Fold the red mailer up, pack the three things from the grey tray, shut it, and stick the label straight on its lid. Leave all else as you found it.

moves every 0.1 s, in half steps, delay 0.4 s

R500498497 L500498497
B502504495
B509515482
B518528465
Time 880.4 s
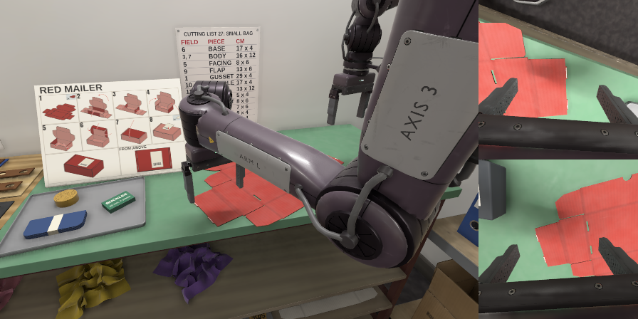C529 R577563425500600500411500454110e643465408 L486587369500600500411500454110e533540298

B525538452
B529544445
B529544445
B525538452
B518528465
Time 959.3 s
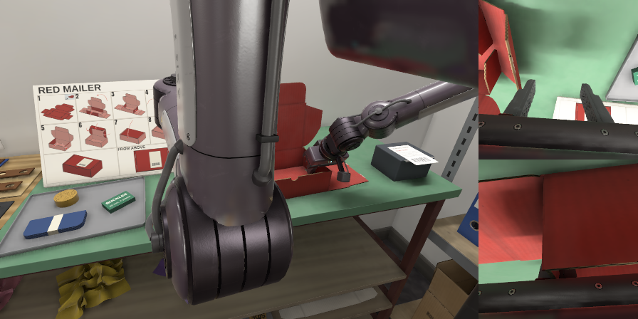C529 R556605422485582555403499474003e640513374 L472583392491594533404500473062e489535286

L595520536503500500500
L558538538514500503500
L518556536528500506500
L481562529532500508500
L464552523530500508500
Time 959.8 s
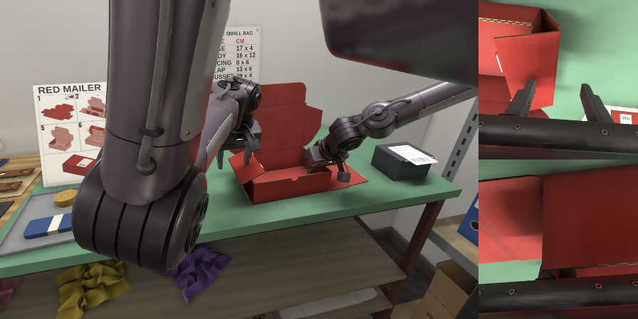C529 R556605422485582555403499474003e639513374 L501586400490594533404500473062e475535299

L474530511520502506500
hold
L497500500
hold
L499500499500498500460
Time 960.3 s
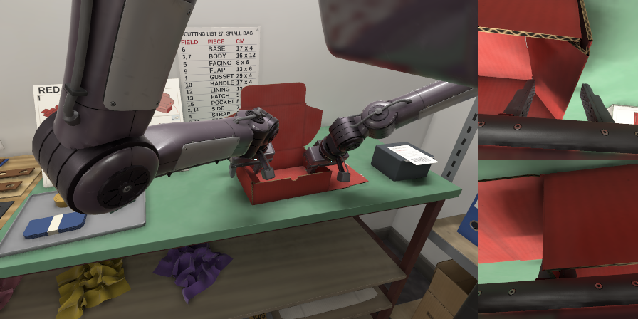C529 R556605422485582555403499474003e640513374 L502598408485584552404500472062e462529307

L499500499500498500460
L499500499500500500460
hold
hold
L496500498499498501460
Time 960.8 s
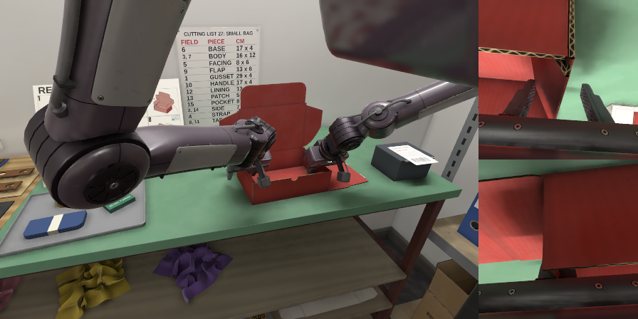C529 R556605422485582555403499475003e639513374 L501599409484582556404500472062e460528307

L490500498499498501466
hold
hold
hold
L493502501
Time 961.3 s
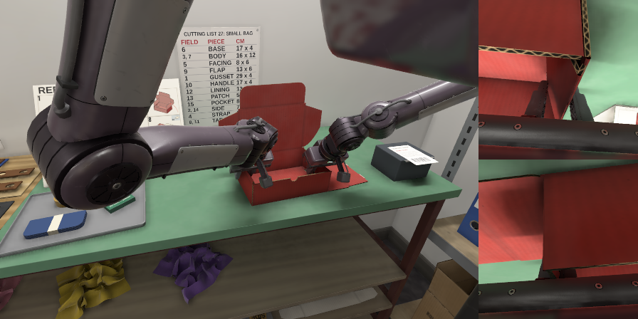C529 R556605421484582555403499474003e639513374 L502599409486582556404502473025e461529307

L494514503
L496526504500500503500
L494536500
L494538494
L495536491
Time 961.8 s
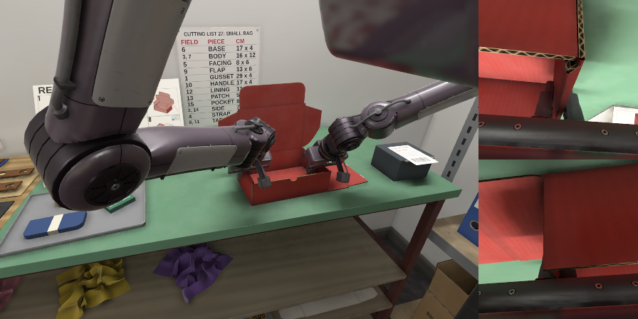C529 R555605421485582555403499474003e639513374 L501600409485581556404502473011e461529307

L493538490
L493540487497502500500
L492542488
L492542488
hold
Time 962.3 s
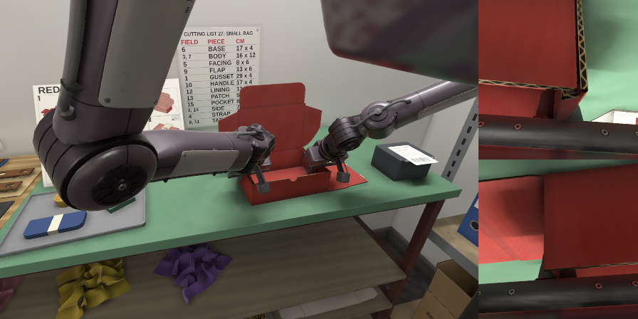C529 R555605421485582555403499474003e639513374 L501604409485582556404501473010e462529308

L492540488
hold
hold
R510514493501500499540 L492530491e494498503
R510506493501500499540 L492524491e491496503
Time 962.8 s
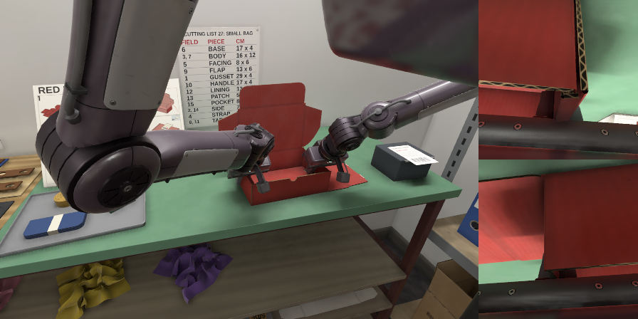C529 R556605421485582555403499474003e639513374 L501604409486583554404501473010e463530307

R510500493501500499540 L493522493506500503500
R509494495501500499540
R500484494500498500540 L493520493
R497472497e510488504
R496448493490500498500e517488498
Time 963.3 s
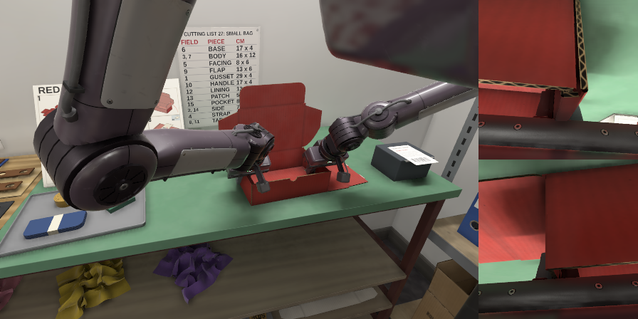C529 R557605421485582555403500475022e640513374 L501604409486583553404501473010e462529308

R502426487479500498500e522496485
R524422491472498496500e523498481
R551436496470498495500e522494488
R573466505470498495500
R585496513470500495500
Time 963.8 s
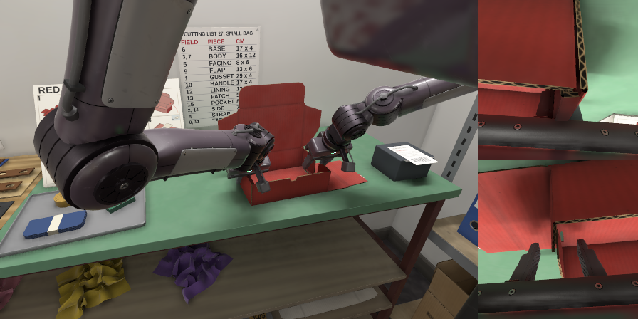C529 R557594419485586548404498474062e644511372 L501604409485583553404501473009e462529307

R583524518470500495500
R573548516470498495500
R558566511472498496500
R541570508475498497500
R523546503486500497500
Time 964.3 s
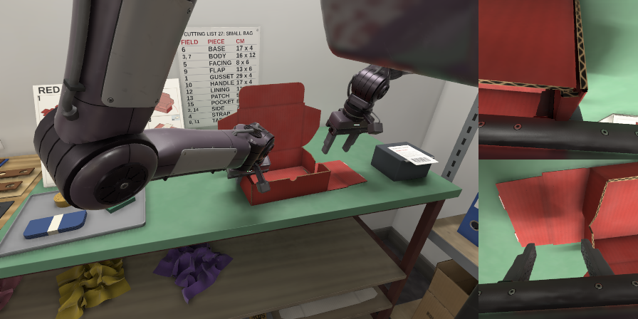C529 R576588421488597523404494473062e650507371 L501604409485583553404501472009e462529308

R506514500496500498500
hold
hold
hold
hold
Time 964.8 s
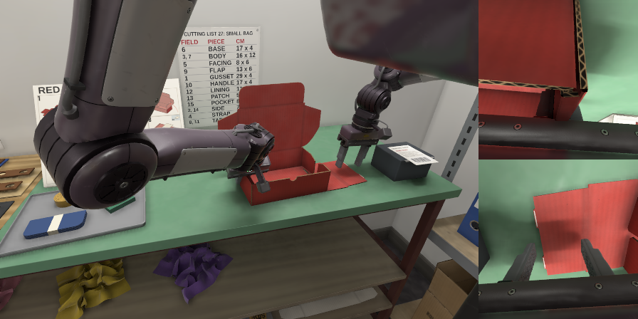C529 R586601424490599505404492474062e646509373 L501604409485583553404501472009e462529307

hold
R497500500
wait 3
R494514500
R493528501500498500500
R494526500
R497516500
R489508497
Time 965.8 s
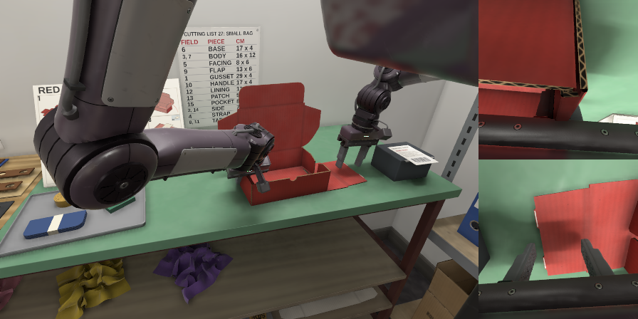C529 R586601424490599505404492473062e646509373 L501604409485583553404501472009e462529307

R478502494
R476502492
R480502494
R485500495
R485498495
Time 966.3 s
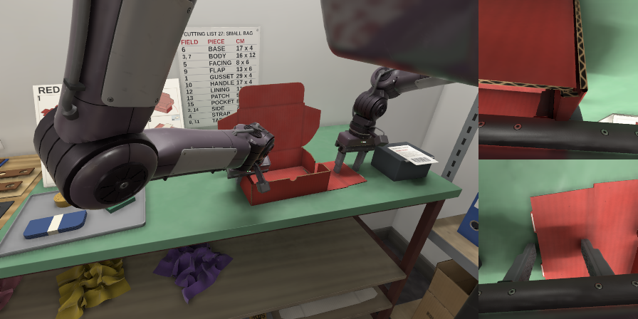C529 R585606424491599505404493473063e643511373 L500604409485583553404501472009e462529308

R485496495
R483492494
R483488494
R483484494
R482480495
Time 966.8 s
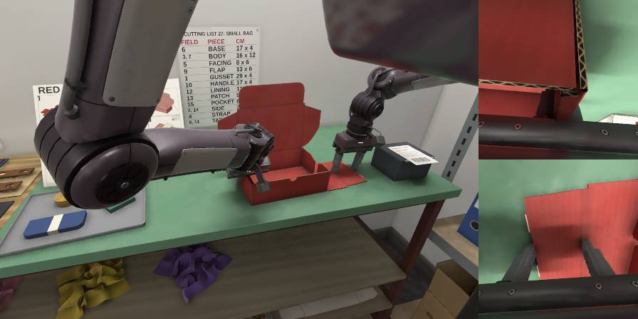C529 R584606423492600505404494473064e642511374 L500604409485583553404501472009e462529307

R480478494
R476474492
R472470491e498492510
R468470489
R464472488
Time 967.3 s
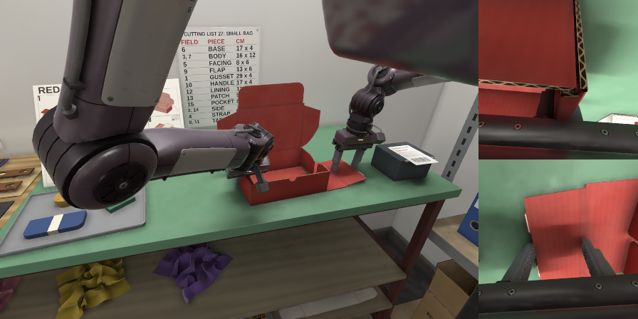C529 R583603423492600505404493473065e643511374 L500604408485583553404500472009e462529307

R458474485
R462476486
R500478500
R541486511
R555518514
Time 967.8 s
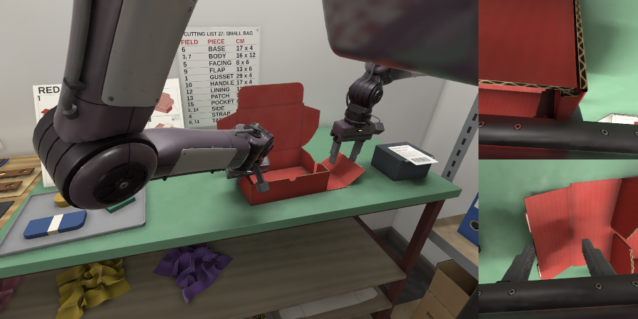C529 R578595422492599506404493473064e642509376 L500604408485583553404500472009e462529307

R544548511
R520558503
R497550500
R482526495
R476500492
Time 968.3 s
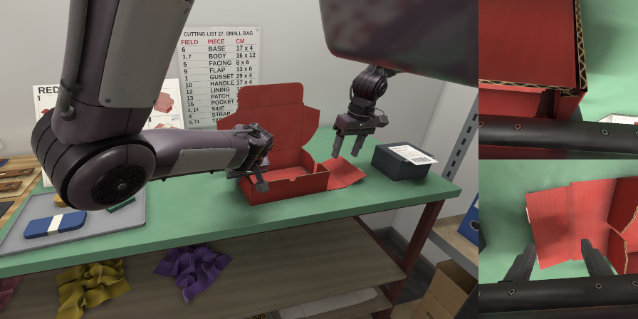C529 R584595423490599505404492472062e646508374 L500604408485583553404500472009e462529307

R472476491
R469464491500500497500
R461464488502500493500
R461472488505500487500
R473484492
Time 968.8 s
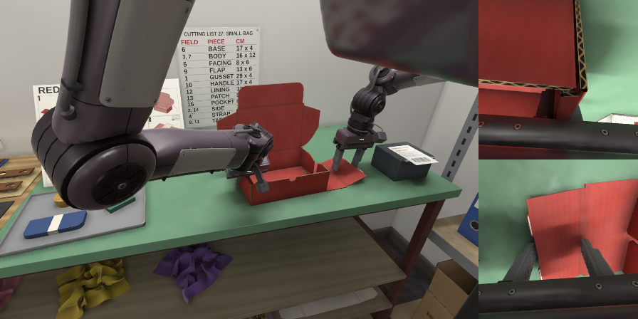C529 R582602423490599505404492473063e643510374 L500604408485583553404501472009e462529307

R487496495500500497500
R494500497
hold
R496500498500500500460
R496500498500500500460
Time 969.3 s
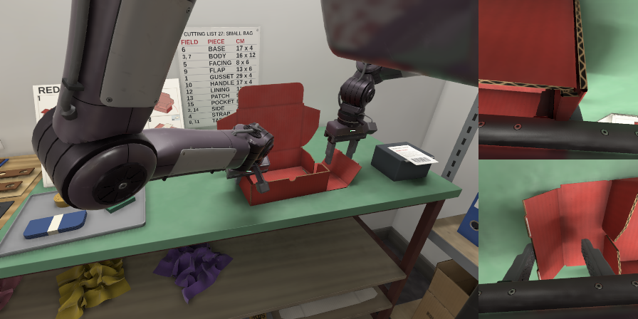C529 R576595421498600507404500473063e638511377 L500604408485583553404501472009e462529307

R496498498500500500460
hold
R493500498499500501460
R496500498499500501463
hold
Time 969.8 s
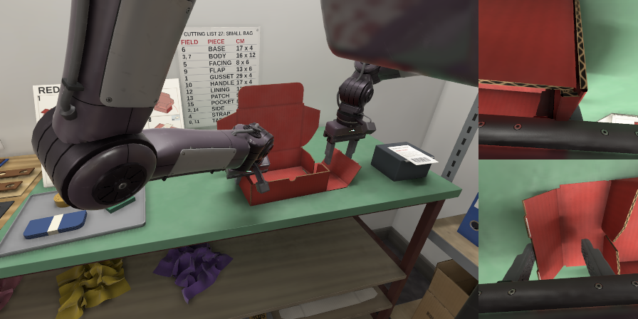C529 R576596421498600507404500473060e638511377 L500604408485583553404500472009e462529307

hold
hold
hold
R500498500
R496484498501500499500
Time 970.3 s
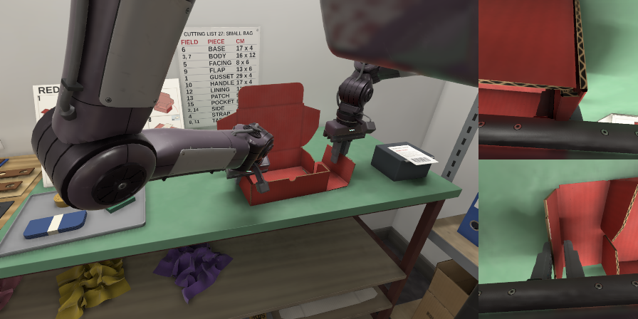C529 R575595421498600507404500473004e638511377 L500604408485583553404501472009e462529307

R490466496e498490513
R480452494e497476525
R469444491e491468534
R454446486e481466538
R441454484e469466540
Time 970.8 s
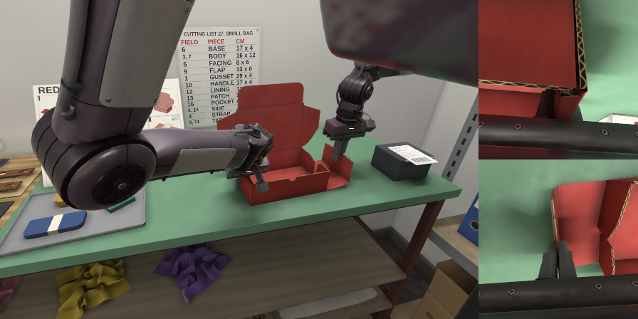C529 R574592421498600507404500473003e638510378 L500604408485583553404501472009e462529307

R433466481e461470540
R431478480e454474536
R454490486e470484520
R480496494
hold
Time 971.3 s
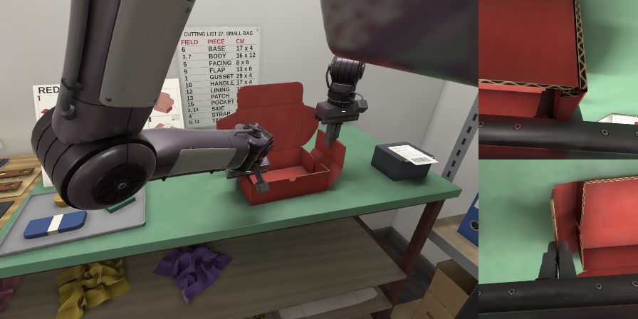C529 R565580418499600507404501473003e634502386 L500604408485583553404501472009e462529307

hold
R496500498501500501540
R493500496501500501540e500492506
R490498496501500501540e497488508
R493494498501500501540e501486507
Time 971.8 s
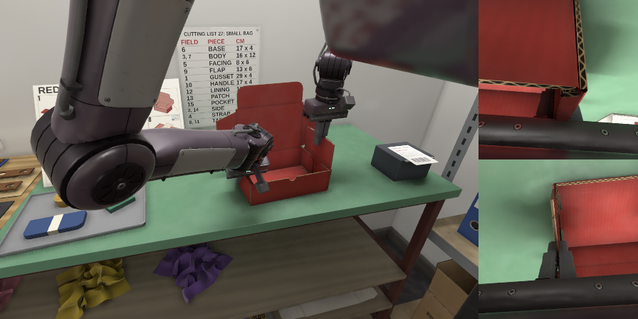C529 R557578416498600507404500473003e627499391 L500604408485583553404501472009e462529307

R504478502508500503540e520476506
R520462506515500505540e538462505
R535466508517500500500e537460504
R544480511516498493500e527462505
R545488512517498489500e521464505
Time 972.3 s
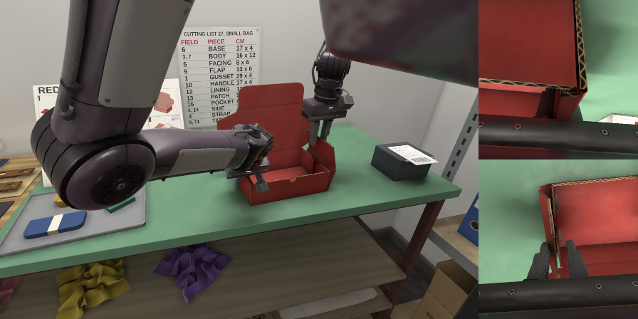C529 R556576416497600509404500473036e628495393 L500604408485583554404501473009e462529307

R544488514517500489500e518466505
R545492512517500489500e518478499
R548496512517498486500e516490496
R548498512519496485500e513492496
R549502514516498485500e513498493
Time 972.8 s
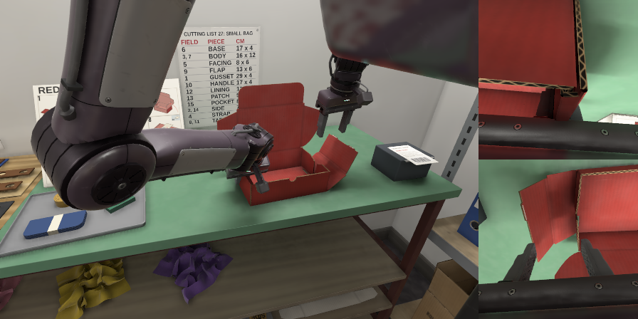C529 R566570418502597524404508472062e635486394 L500604408485583554404501473009e462529307

R563516517513500485500e523500486
R572532520507500485500
R546550511
R506560500500500500500
R452546485497500514500
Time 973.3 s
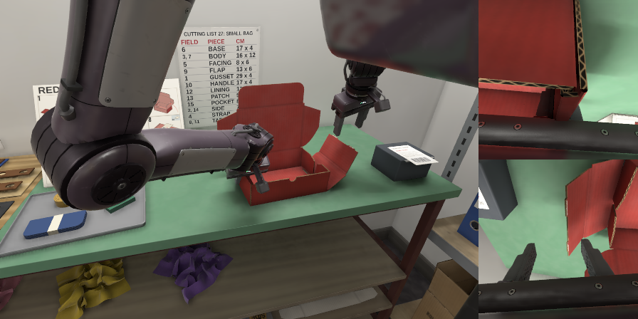C529 R583571423515590540407527474062e642483392 L500604408485583554404501472009e462529307

R410522475492500527500
R390512469491500534500
R390512469491498531500
R389518473492498524500
R397524482497500517500e446530513
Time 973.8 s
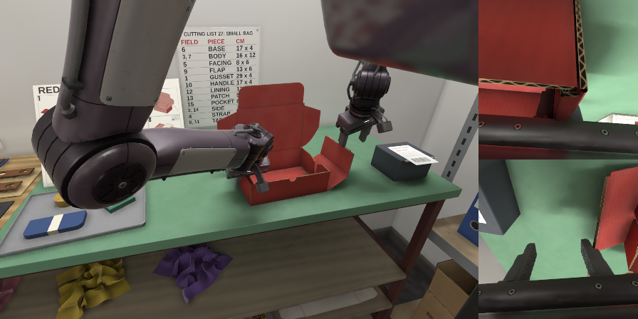C529 R579582422509592538406520474062e642488390 L500604408485583553404500472009e462529307

R428542502512500513500e462526506
R466558522529500511500e483520497
R501560533534500509500e499510496
R519550537531500509500
R519528526520500506500
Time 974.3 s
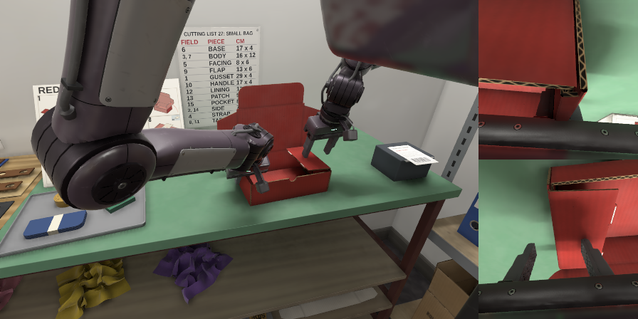C529 R553589417489592537404500473062e632495391 L500604408485583554404501472009e462529307

hold
R504500504
hold
R503500500501500499460
R503500500501500499460
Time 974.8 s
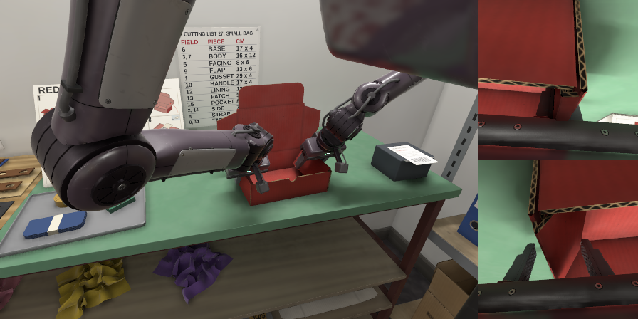C529 R554599424483582555404499473063e631497391 L500604408485583553404501472009e462529307

R500500500499500499460
R500500500
R500500500501500499460
R504500499501500499461
hold
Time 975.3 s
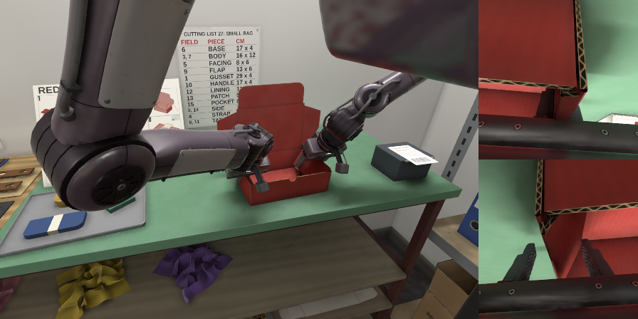C529 R554599424484582556404499473062e632496391 L500604408485583553404501472009e462529307

hold
hold
R507500504
R503502503
R503514503
